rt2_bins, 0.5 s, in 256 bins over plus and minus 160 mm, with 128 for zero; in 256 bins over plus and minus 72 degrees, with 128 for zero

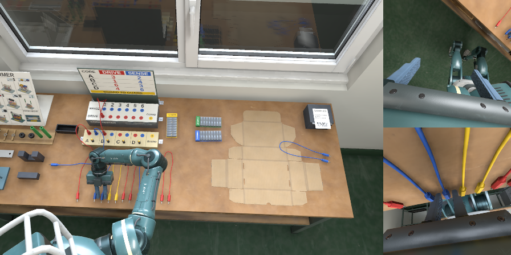R 351 -100 776, -62 25 -74, -37 -93 0, 23. L 225 271 1116, 0 0 -100, 0 -100 0, 110. Base. Camera -117 -360 2196, 42 -16 -89, -34 -94 1

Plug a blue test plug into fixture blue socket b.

0 128 128 127 128 128 128 255 128 128 128 128 128 128 0 128 128 128
